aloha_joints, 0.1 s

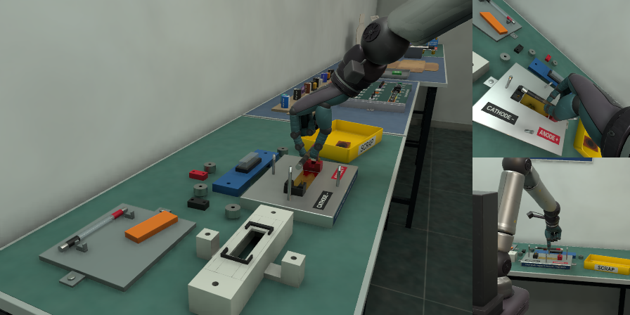R joints 12 21 2 102 28 25 -43, 582 -37 84, 0 0 -100, 98 19 0, 0, tips 15 35 124, 16 55 125, 6 44 65, -10 41 58, -22 41 53. Torso joints 556. Camera 269 613 346, 56 -75 -36, -80 -60 0
[0.208, 0.360, 0.041, 1.775, 0.484, 0.439, -0.744, 0.00, 0.015, 0.035, 0.124, 0.016, 0.055, 0.125, 0.006, 0.044, 0.065, -0.010, 0.041, 0.058, -0.022, 0.041, 0.053, 0.556]

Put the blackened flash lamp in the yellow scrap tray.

[0.246, 0.340, -0.006, 1.667, 0.452, 0.577, -0.721, 0.00, 0.016, 0.043, 0.122, 0.018, 0.046, 0.122, 0.006, 0.044, 0.063, -0.010, 0.041, 0.057, -0.022, 0.041, 0.052, 0.556]
